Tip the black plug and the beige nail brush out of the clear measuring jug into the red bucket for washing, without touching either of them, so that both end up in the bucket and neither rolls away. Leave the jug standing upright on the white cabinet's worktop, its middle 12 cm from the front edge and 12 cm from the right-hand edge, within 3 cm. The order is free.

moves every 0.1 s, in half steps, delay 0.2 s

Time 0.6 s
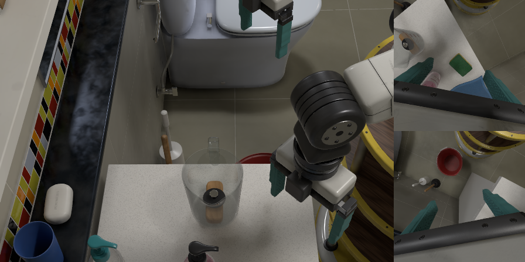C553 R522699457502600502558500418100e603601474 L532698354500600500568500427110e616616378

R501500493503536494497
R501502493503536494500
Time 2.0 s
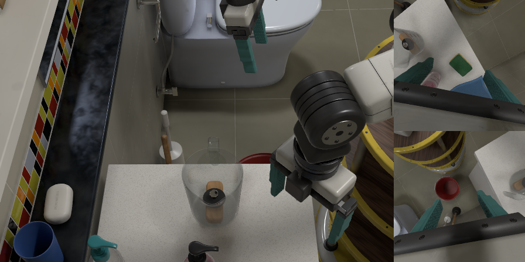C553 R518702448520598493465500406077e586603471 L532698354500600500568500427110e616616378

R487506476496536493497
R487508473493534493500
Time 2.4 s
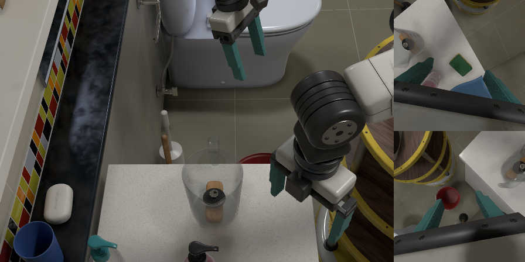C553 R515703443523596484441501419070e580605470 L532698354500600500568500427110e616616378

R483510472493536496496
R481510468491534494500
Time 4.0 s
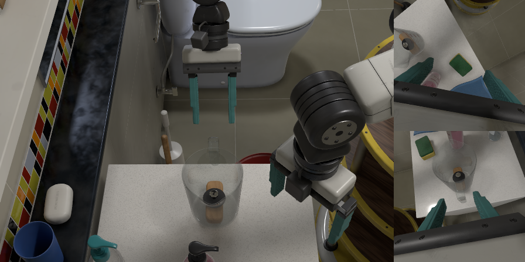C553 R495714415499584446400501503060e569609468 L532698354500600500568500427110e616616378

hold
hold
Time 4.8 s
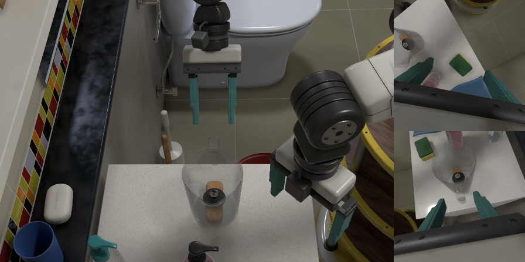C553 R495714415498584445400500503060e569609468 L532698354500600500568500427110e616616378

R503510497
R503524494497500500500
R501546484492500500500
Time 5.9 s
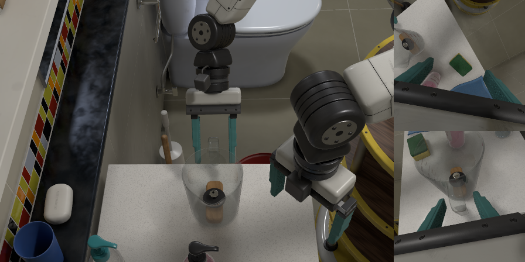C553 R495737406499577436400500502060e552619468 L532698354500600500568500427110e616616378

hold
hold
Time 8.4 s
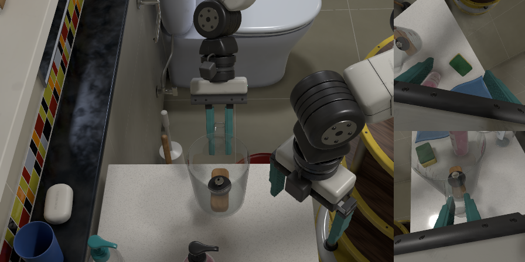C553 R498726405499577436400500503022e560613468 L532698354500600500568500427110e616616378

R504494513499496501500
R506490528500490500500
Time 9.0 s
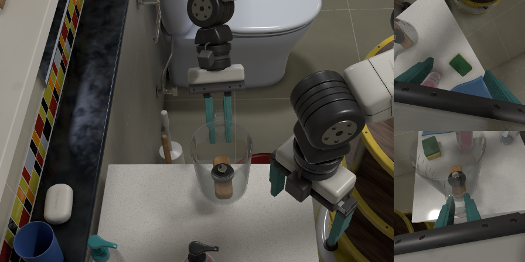C553 R498724413505578438400500492022e560613470 L532698354500600500568500427110e616616378

R505492600508466503500
R505498598510466504500
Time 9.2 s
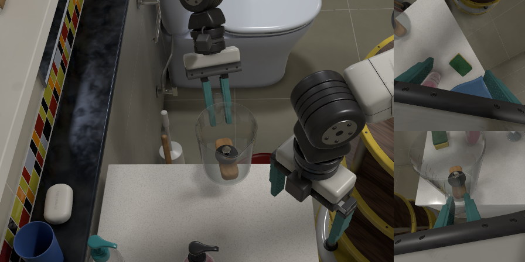C553 R499722427514580442403500476022e559614473 L532698354500600500568500427110e616616378

R505510595511466506500
R502520589513466507500
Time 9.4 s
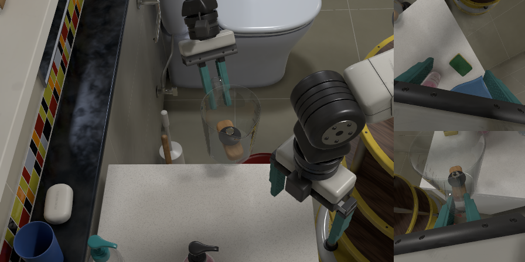C553 R499722438520582447407500464022e558615474 L532698354500600500568500427110e616616378

R499534583514466508500
R497546576514468508500
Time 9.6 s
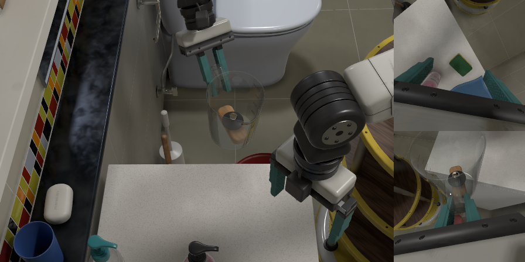C553 R499724445524585452411499455022e557616475 L532698354500600500568500427110e616616378

R495558571514468511500
R495568565516468513500
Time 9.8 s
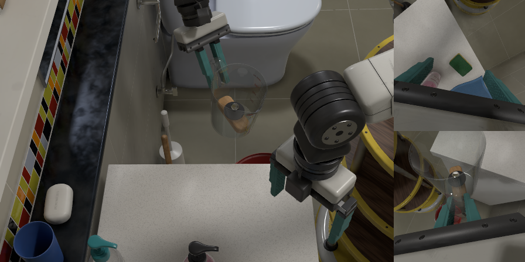C553 R498728454526588461418500443022e554618476 L532698354500600500568500427110e616616378

R495576557514470514500
R493582550511470514500
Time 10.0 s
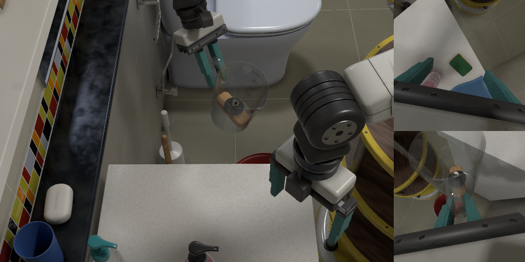C553 R497735462527591469425500434022e551620476 L532698354500600500568500427110e616616378

R493588544511468514500e462534510
R492592540511468514500
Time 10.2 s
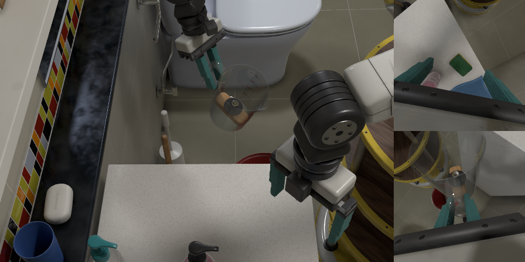C553 R496747469524595479436499423022e546624477 L532698354500600500568500427110e616616378

R494596534510468516500
R494598528509468517500
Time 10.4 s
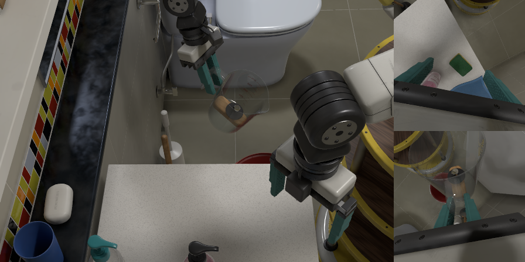C553 R495755473522596485443500418022e544626478 L532698354500600500568500427110e616616378

R496600524507470516500
R494600520506470517500
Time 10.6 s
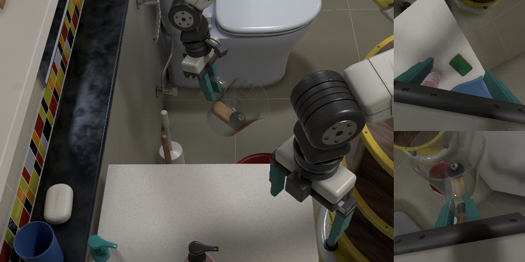C553 R494766476517598491454500411022e540630478 L532698354500600500568500427110e616616378

R496602516504468518500
R496602513504468518500
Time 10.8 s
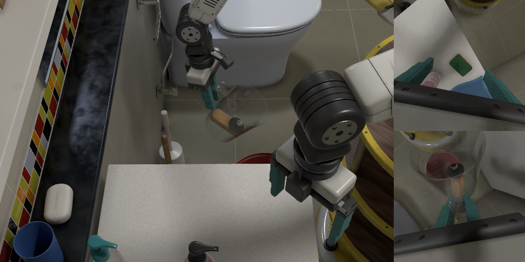C553 R493778479512599495465500406022e535635479 L532698354500600500568500427110e616616378

R496602507504470518500
R497602503503470517500
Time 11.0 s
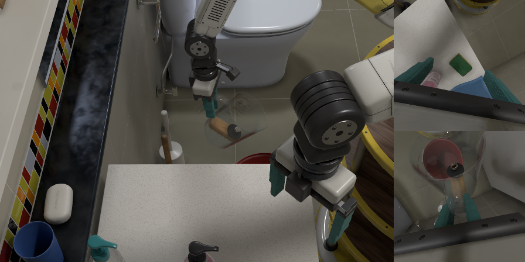C553 R492792481503600499480499402022e528645480 L532698354500600500568500427110e616616378

R497602500501470518500
R497602497500470520500
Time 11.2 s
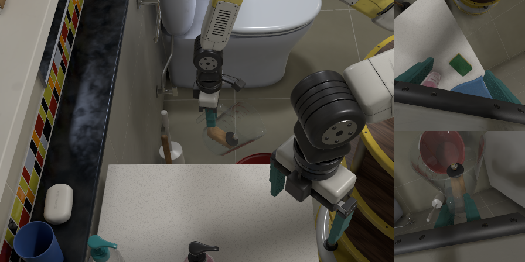C553 R492801481498600500489500401022e526648480 L532698354500600500568500427110e616616378

R501602493499472521500
R501602490497472523500
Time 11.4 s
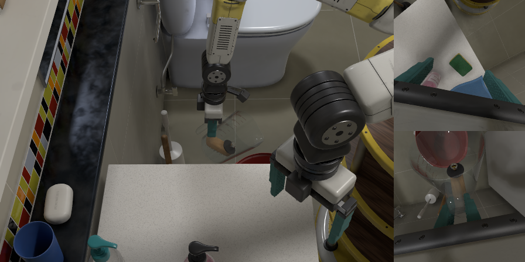C553 R491813481490600499501500400022e521657480 L532698354500600500568500427110e616616378

R501600484496472524500e470610496
R504598482496474524500e477614494
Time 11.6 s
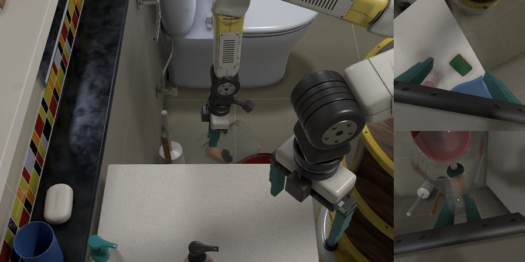C553 R491825480482598497512499401022e517668482 L532698354500600500568500427110e616616378

R506592480494478523500e487612507
R506580483493480521500e496604516
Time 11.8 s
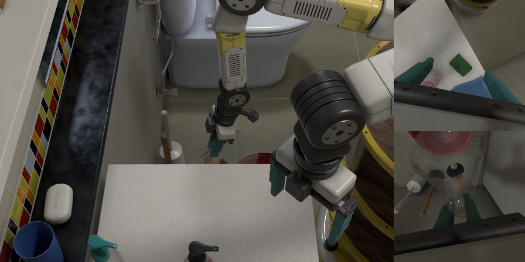C553 R491836478473596493523499403022e514680482 L532698354500600500568500427110e616616378

R504556487496486516500e501576513
R503532492497492508500e503546508
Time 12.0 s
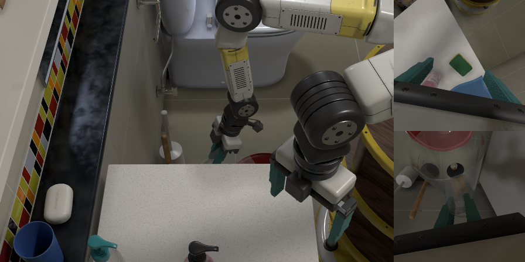C553 R491849476464592487533499405022e513698484 L532698354500600500568500427110e616616378

R501512496499496504500e501522504
Re500508500
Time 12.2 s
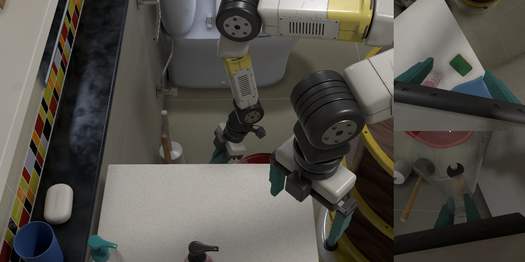C553 R492852475462591485535500406022e513701484 L532698354500600500568500427110e616616378

hold
hold
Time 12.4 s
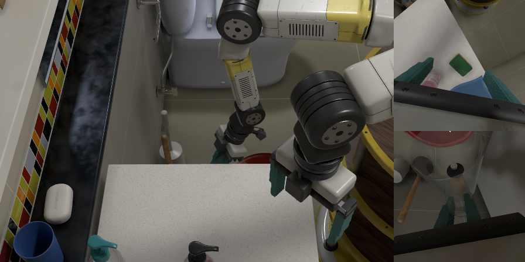C553 R492853475461591484537500407022e513704485 L532698354500600500568500427110e616616378

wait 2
R500496500
hold
R500498500
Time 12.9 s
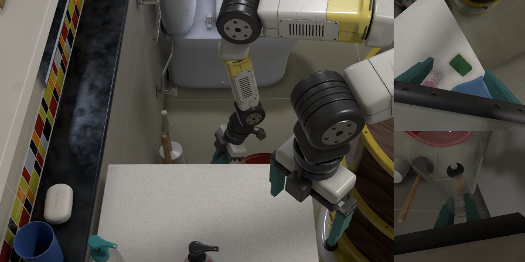C553 R492853475461591484536500407022e513704485 L532698354500600500568500427110e616616378

hold
R501496501
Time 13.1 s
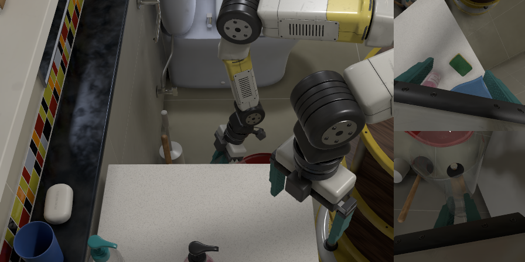C553 R491853475461591484536500407022e513704485 L532698354500600500568500427110e616616378

R503496500
R506502500499500504500
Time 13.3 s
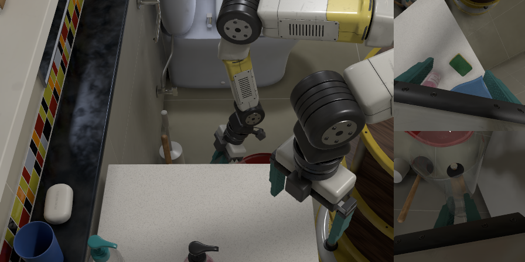C553 R491853475461591484536500407022e513704485 L532698354500600500568500427110e616616378

R511508500497498511500
R523514500493496518500
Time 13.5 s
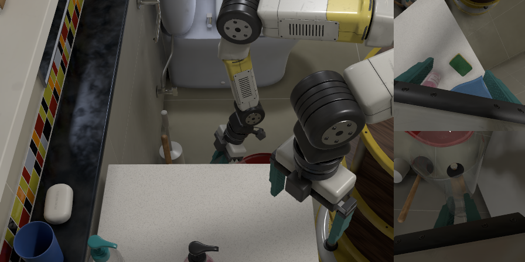C553 R491853475460590484536500407022e513704485 L532698354500600500568500427110e616616378

R530516501489494525500
R535512504487492530500
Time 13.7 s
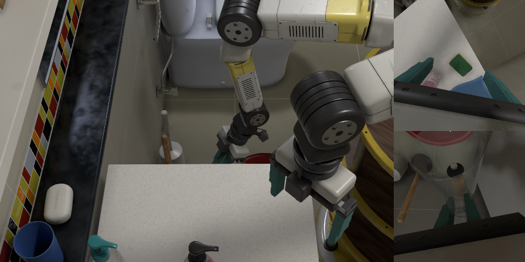C553 R493855475456588482537500407022e514706486 L532698354500600500568500427110e616616378

R538504507487492533500
R540498508486494531500
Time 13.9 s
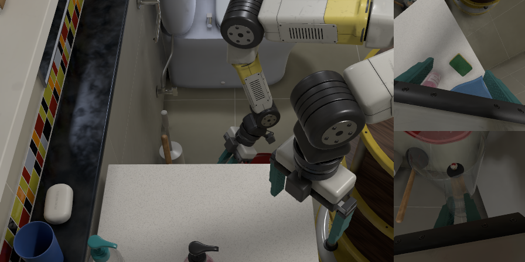C553 R496857475447582477540500408022e516713491 L532698354500600500568500427110e616616378

R538494510486496528500
R534492511487496527500
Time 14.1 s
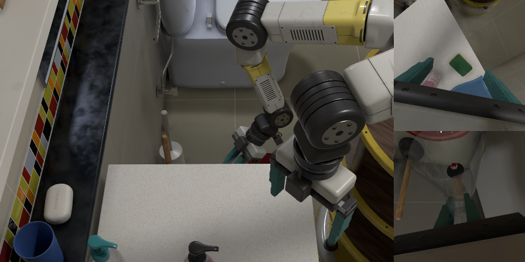C553 R500858476438573471542500409022e519721497 L532698354500600500568500427110e616616378

R535490513487498527500
R537486514487498527500
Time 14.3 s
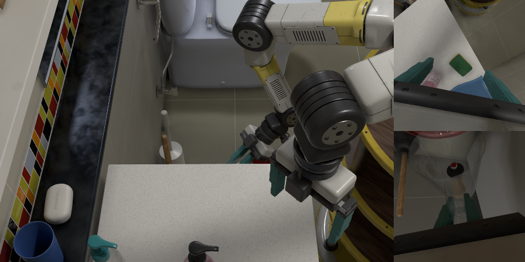C553 R505857477430563466544500410022e526731505 L532698354500600500568500427110e616616378

R538484515487498527500
R538482515486498528500
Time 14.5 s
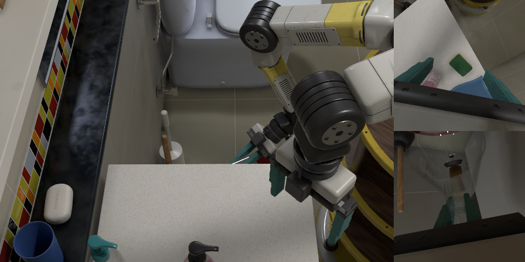C553 R508856478426556463544500410022e528734507 L532698354500600500568500427110e616616378

R538482515486498528500
R538480518487498527500
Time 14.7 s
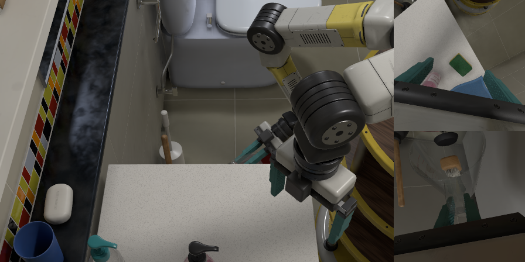C553 R512854480421546460545500411022e534740511 L532698354500600500568500427110e616616378

R538480518487498527500
R534482517487500524500e562540531
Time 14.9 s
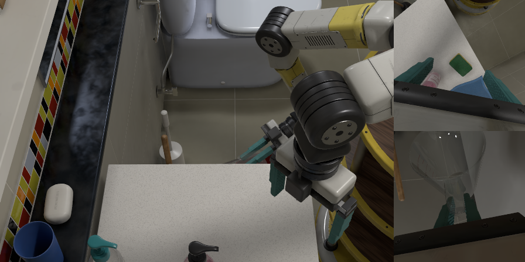C553 R517852482416532456546500411022e542748515 L532698354500600500568500427110e616616378

R530484513489500520500e564530538
R521488510493500513500e548518528
